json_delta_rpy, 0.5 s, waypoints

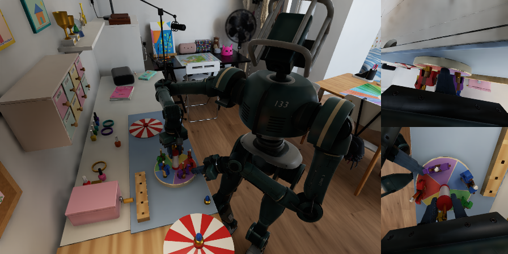R 366 -241 117, 0 0 -100, 98 -19 0, 33. L 328 -156 45, 34 -76 -55, 92 40 1, 0. Base. Camera 795 296 744, -57 -58 -58, -71 70 -1

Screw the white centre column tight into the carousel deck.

{"right": {"position": {"x": 1.1, "y": -0.7, "z": 1.0}, "rotation": {"roll": 0.0, "pitch": 0.0, "yaw": -3.9}, "grip": 0.40}, "left": {"position": {"x": 0.4, "y": 1.0, "z": -6.8}, "rotation": {"roll": 1.0, "pitch": 0.6, "yaw": 0.1}}}
